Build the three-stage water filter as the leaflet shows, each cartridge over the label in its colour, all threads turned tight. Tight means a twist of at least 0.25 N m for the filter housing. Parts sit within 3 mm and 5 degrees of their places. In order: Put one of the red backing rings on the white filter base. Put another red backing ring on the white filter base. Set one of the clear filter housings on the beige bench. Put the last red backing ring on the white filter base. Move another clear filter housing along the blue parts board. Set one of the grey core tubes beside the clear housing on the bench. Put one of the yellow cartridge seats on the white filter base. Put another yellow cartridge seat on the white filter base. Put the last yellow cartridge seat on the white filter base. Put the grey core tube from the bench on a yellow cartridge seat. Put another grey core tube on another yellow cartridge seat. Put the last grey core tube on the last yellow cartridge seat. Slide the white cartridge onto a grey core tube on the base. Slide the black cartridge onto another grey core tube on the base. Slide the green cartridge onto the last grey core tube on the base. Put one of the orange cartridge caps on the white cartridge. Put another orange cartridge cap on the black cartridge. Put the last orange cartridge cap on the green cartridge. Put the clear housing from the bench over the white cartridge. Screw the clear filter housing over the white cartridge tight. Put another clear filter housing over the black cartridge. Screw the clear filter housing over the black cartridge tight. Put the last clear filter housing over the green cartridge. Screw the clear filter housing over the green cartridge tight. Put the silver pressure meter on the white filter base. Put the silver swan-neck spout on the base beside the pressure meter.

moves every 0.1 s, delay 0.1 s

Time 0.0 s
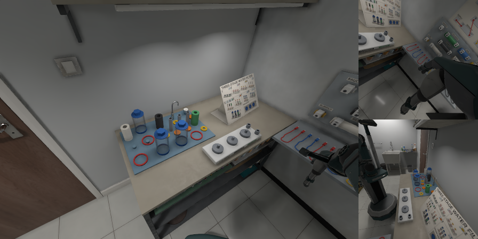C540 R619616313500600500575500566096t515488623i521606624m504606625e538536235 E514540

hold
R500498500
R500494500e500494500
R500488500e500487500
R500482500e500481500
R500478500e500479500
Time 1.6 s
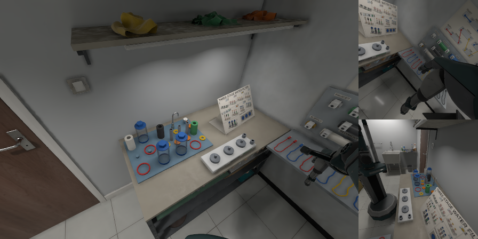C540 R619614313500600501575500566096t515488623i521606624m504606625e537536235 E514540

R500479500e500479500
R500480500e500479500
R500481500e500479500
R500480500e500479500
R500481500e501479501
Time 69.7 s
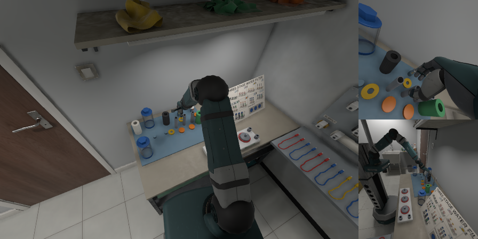C549 R507682425500600500484500599038t515521624i524574625m506574625e526567336 E490549

R515510512
R507506505501501500500
hold
hold
hold
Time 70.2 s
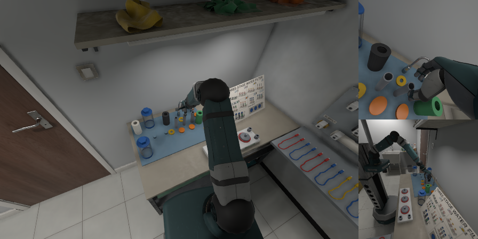C549 R512685428500600500486500599040t515520624i524574626m506574625e528570338 E490549

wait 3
R500504500
R501508500
R501513500
R500514500
R500514500
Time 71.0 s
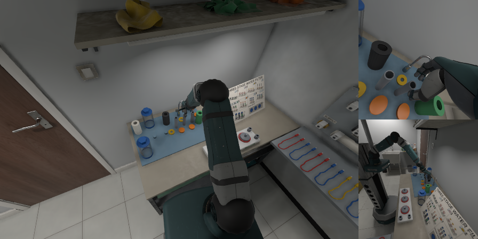C549 R512689428500600500486500599040t515520624i524574626m506574625e528573340 E490549

R500513500
R500510500
R500506500
R500503500
hold
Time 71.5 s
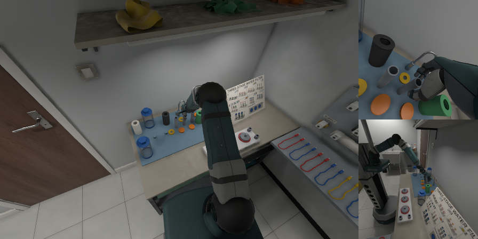C549 R512694428500600500486500599040t515520624i524574626m506574625e528576342 E490549

hold
hold
Rt500505500i500495500m500496501
hold
Ri500495500m500496500
Rt500504500i500494500m500495500
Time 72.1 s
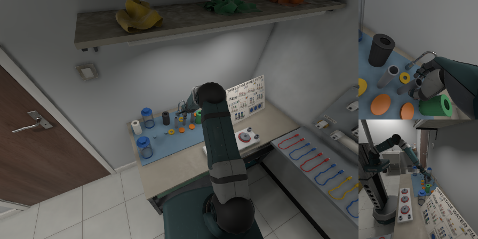C549 R512694428500600500486500599031t515524624i524569626m506570626e528576342 E490549

Rt500503500i500495500m500495500
Rt500503500i500494500m500495500
Rt500504500i500494500m500495500
Rt500504500i500494500m500495500
Rt500501500i500496500m500495500
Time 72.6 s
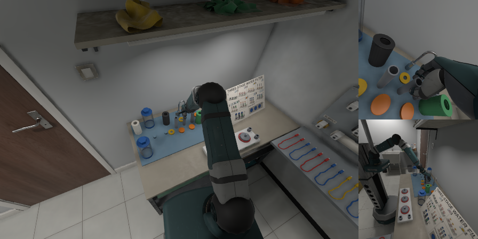C549 R512694428500600500486500599020t515528624i524562626m506563626e528576342 E490549

Rt500499500i500500499m500495500
Rt500502499i500497499m500499499
Rt501509498i499495499m500498499
Rt501515496i499492498m500496497
Rt501513497i499493498m500496498
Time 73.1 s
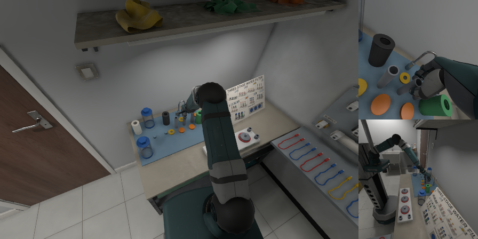C549 R512694428500600500486500599018t515528624i524560626m506561625e528576342 E490549

Rm500495498
Rt502512497
Rt502513497i498493498
hold
hold
